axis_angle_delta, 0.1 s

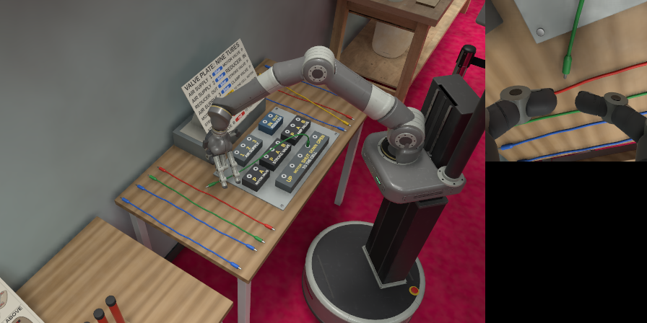R 703 -229 954, 14 5 -99, -35 94 0, 17, tips 0 -21 158, 30 125 157, 0 19 160, -30 125 157. Base. Camera 854 1009 2344, -14 -66 -74, -98 21 0

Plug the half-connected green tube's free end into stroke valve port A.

position: -0.1 0.1 -2.1; rotation: 0.57 -0.68 0.47 3.2; gripper: 1.7; thumb: 0.0 0.0 0.0; index: 0.0 0.0 0.0; middle: 0.0 0.0 0.0; ring: 0.0 -0.1 0.1
base: 0.0 0.0 0.0
